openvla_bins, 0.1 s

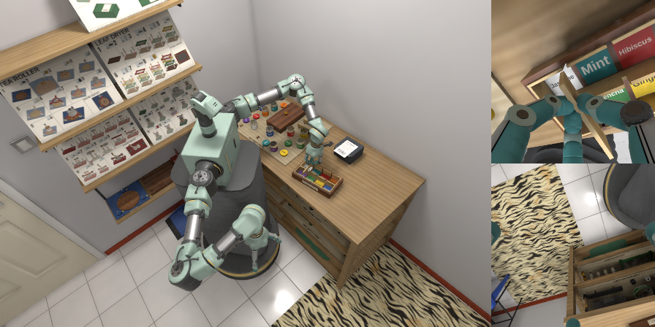R 53 329 1091, 14 63 76, 21 -77 60, 142, tips 0 -82 147, 71 41 147, -71 41 147. L 360 -10 1533, 4 59 81, 74 53 -42, 1, tips 0 12 146, 5 -4 146, -6 -4 145. Base. Camera 1306, -14 -63 -76

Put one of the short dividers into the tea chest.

128 128 128 128 128 128 255 128 128 128 128 128 128 128 128 128 129 129 129 128 128 128 4 128 128 128 128 128 128 128 128 128 128 128 128
